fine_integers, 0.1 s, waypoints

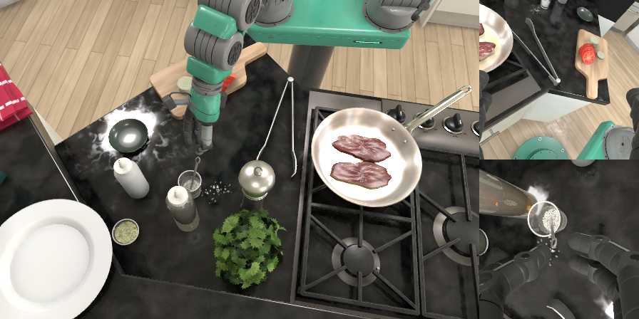R 707 -384 1059, 38 -17 -91, -86 -42 -28, 16, tips 0 -16 145, 12 17 146, -12 17 146. L 385 39 1229, 37 -70 -61, -69 -64 32, 126, tips 0 75 145, 12 -74 147, -12 -74 147. Camera 1065 -289 1756, -42 0 -91, -4 100 2
70655,-38409,105903,-25119,16537,-6482,1591,0,-1631,14460,1152,1670,14595,-1152,1670,14595,38530,3949,122917,22426,-7768,8582,12610,0,7515,14544,1152,-7409,14653,-1151,-7409,14653

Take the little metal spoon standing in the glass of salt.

70804,-38412,105613,-25087,16620,-6483,2162,0,-2031,14620,1152,1884,14699,-1151,1884,14699,38527,3939,122917,22426,-7770,8581,12610,0,7515,14544,1152,-7410,14652,-1151,-7410,14652
